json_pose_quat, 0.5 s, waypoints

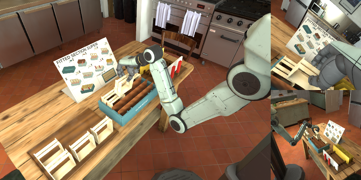R 568 241 242, 13 9 -99, 85 50 16, 28, tips 19 31 149, 30 78 150, 8 78 150, -13 51 69. Base. Camera -170 447 871, 68 -25 -69, -32 -95 2
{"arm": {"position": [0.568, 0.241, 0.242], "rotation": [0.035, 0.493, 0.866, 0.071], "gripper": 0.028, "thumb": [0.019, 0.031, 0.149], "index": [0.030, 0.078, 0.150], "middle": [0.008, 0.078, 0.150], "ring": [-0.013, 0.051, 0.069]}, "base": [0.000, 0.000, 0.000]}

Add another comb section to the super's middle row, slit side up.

{"arm": {"position": [0.591, 0.200, 0.232], "rotation": [0.041, 0.495, 0.865, 0.070], "gripper": 0.013, "thumb": [0.019, 0.038, 0.147], "index": [0.030, 0.075, 0.149], "middle": [0.008, 0.074, 0.149]}}
